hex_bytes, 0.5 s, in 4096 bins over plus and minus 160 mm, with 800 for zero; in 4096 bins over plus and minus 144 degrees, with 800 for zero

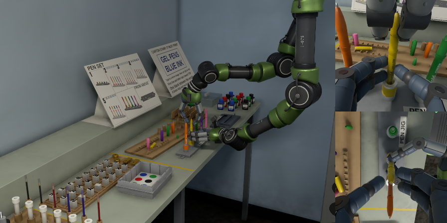R 101 557 1630, 0 100 1, 94 0 -33, 17, tips 0 -18 145, 12 17 147, -12 16 147. L 111 621 1632, -88 17 44, 45 0 89, 6, tips 0 12 145, 12 -12 146, -12 -11 146. Base. Camera 1545, 0 30 95, 100 0 0

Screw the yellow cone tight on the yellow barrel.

7FF80280A7FA7FC7FEEFE80083A7F78007C18008007BC7FF800800800800800800FFF800800800800800800800800800800800800
